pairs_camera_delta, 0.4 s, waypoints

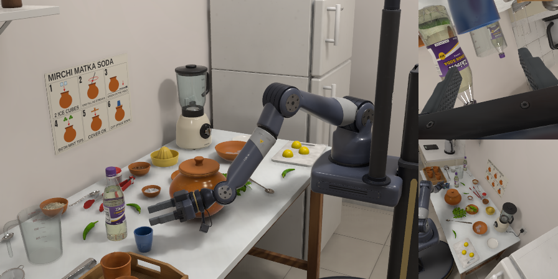R -168 225 1501, -96 28 -8, 16 28 -95, 75. Base. Camera 817, -3 -94 -33

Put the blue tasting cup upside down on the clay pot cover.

position x=+0 y=+24 z=+8 rotation rx=+0.6 ry=-0.5 rz=-0.2 | base forward=+0 left=+0 turn_left=+0.0
